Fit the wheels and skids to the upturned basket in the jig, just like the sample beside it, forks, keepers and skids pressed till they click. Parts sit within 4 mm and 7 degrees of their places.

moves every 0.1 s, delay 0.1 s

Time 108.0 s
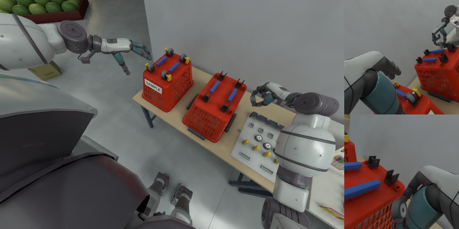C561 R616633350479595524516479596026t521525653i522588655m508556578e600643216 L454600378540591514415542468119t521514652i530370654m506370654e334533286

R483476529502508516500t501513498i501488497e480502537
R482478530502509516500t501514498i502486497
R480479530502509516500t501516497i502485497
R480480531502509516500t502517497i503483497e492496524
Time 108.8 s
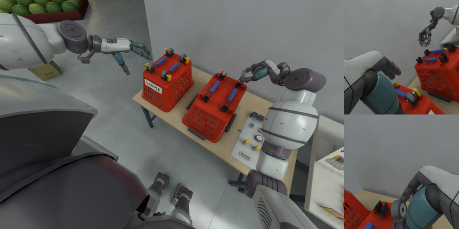C561 R599614376445574538547490588025t521526653i523588655m508556578e592641240 L454600378540591514415542469119t521514652i530370654m506370654e334533286

R476498536502508514500e504493510
R478505533502506511500e505494508
R480515527502504508500e499498506
R487521519501503504500e494502502
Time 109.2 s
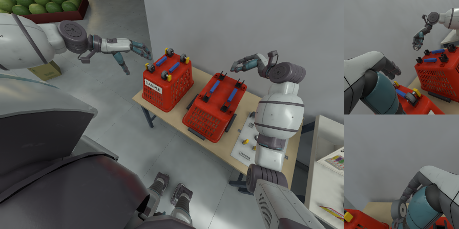C561 R589612392435561546557499582025t521526653i523588655m508556578e593637246 L454600378540591514415542468119t521514652i530370654m506370654e334533286

R493521512501502502500e498502498
R496521505e501503494
R499517501t502516497i501485496
R500508500t502514498i501487497
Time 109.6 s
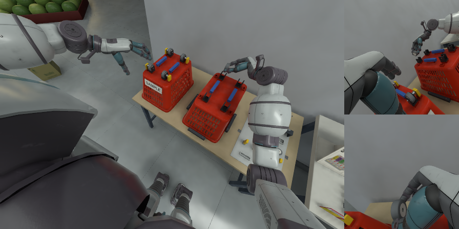C561 R585621397434558548559501581025t521526653i523588655m508556578e593638245 L454600378540591514415542468119t521514652i530370654m506370654e334533286

Rt501509499i500492499
Rt501509499i501492499
Rt501511498i501490498
Rt501508499i501492498
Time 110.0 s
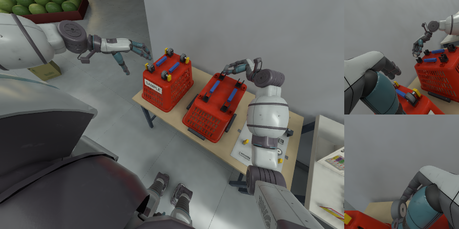C561 R585623397434557548559501580026t522526653i522589655m508556578e592638245 L454600378540591514415542469119t521514652i530370654m506370654e334533286

R500502500
R500504500501500501500i501491499
R500506501t501510498i501489498
R500506501501500501500t501512498i501488498
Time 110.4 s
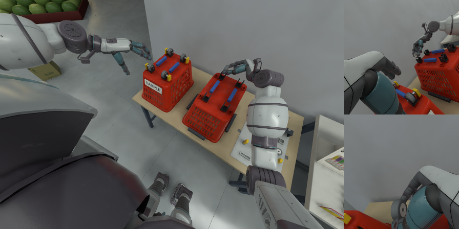C561 R585623398434557549559501580026t522525653i522588655m508556578e592639244 L454600378540591514415542469119t521514652i530370654m506370654e334533286

R500504500t501514497i502486497
R500504500t501516497i502485497
R500504500t501517497i502483496
R499505500
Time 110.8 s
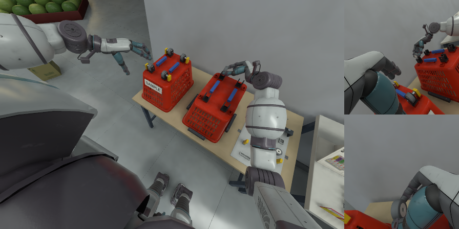C561 R585625398433556549559500580025t522526653i522588655m508556578e591639243 L454600378540591514415542469119t521514652i530370654m506370654e334533286

hold
R500501500
hold
hold
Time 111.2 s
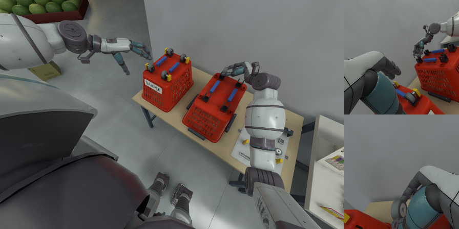C561 R585627398433556549559500580025t521526653i522588655m508556578e591640243 L454600378540591514415542469119t521514652i530370654m506370654e334533286

R500504499
R500508499500500501500
R500513500
R500514501
R500514500
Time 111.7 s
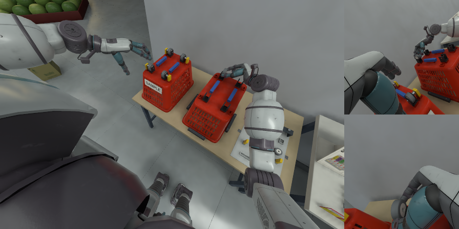C561 R585630398433555549559501580025t521526653i522588655m508556578e590640242 L454600378540591514415542469119t521514652i530370654m506370654e334533286

R500510500
R500505500
hold
hold
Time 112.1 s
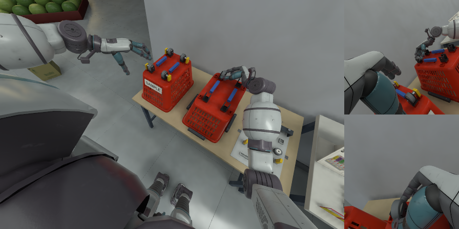C561 R585634398433555549559501580025t521526653i522588655m508556578e589641241 L454600378540591514415542469119t521514652i530370654m506370654e334533286

hold
R500501500t501513498i502487498
Rt500504499i500496499
R500501500t500499500i500501500
hold
Rt500499500
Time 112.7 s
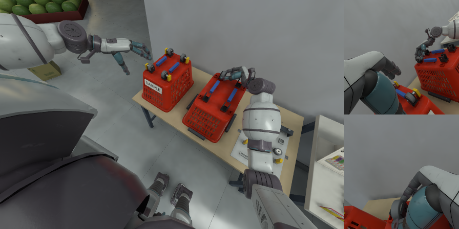C561 R585634398433555549559501580028t521524653i522589655m508556578e589641241 L454600378540591514415542469119t521514652i530370654m506370654e334533286

Ri500501500
Rt500497500i499503500
Rt500494500i499508500m500499504
Rt500492500i499509500m500498508
Rt500495500i500506500m500498509
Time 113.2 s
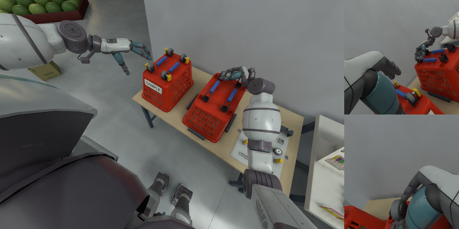C561 R585635398433555549559501580035t521520653i521595655m508555581e589641241 L454600378540591514415542469119t521514652i530370654m506370654e334533286

Rm500500508
R500499499t500501500m500501506
R502494498t500499500i500501500m500501504
R504487497
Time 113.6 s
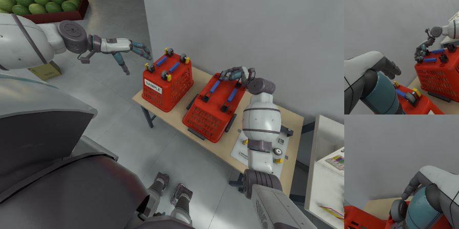C561 R585634397433555549559501580040t521517653i521599655m508554591e589641241 L454600378540591514415542469119t521514652i530370654m506370654e334533286

R507479495t500499500m500500501
R511474491m500500501
R518471483498500498500
R524472474496501496500
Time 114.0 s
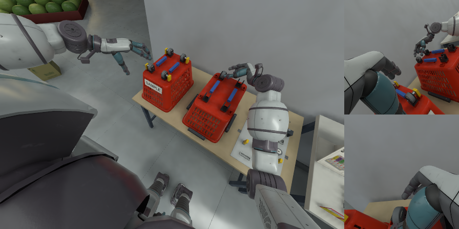C561 R588625394433556549560501580041t521516653i521600655m508554593e592640241 L454600378540591514415542469119t521514652i530370654m506370654e334533286

R528478466492502494500
R530487460489503492500
R532493459486504489500
R531500459485504488500
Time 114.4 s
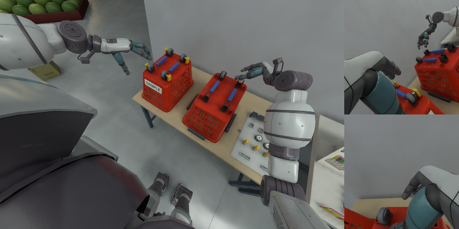C561 R601618380441568544563504577041t521516653i521600655m508554593e603636235 L454600378540591514415542469119t521514652i530370654m506370654e334533286

R530504460485504488500
R529509460484504488500
R529513461484504488500
R528515462484504488500
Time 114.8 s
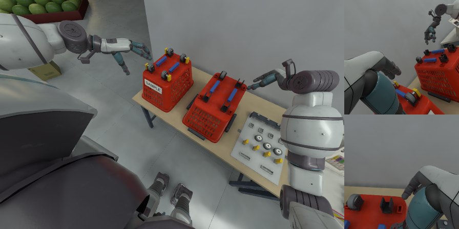C561 R614621362457585532569508571041t521516653i521600655m508554593e614631226 L454600378540591514415542469119t521514652i530370654m506370654e334533286

R528519463484504488500
R527521464484504488500
R526524464484504488500
R526526465484504488500e517486482
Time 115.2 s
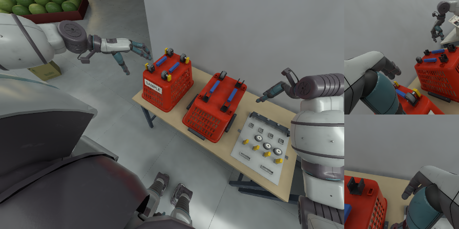C561 R626630346474595515575511565041t521516653i521600655m508554593e623626218 L454600378540591514415542469119t521514652i530370654m506370654e334533286

R525528466484504488500
R525530468484504488500
R523533469484504488500
R523534470484505488500
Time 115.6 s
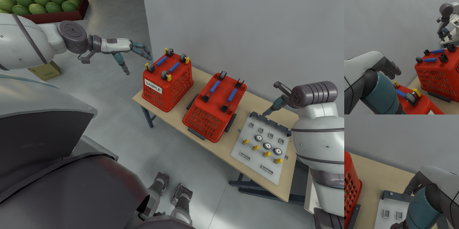C561 R637642331491599494581511557041t521516653i521600655m508554593e628621210 L454600378540591514415542469119t521514652i530370654m506370654e334533286

R521536471484505488500
R521538472484505488500
R521540473485504488500
R520541474485504488500
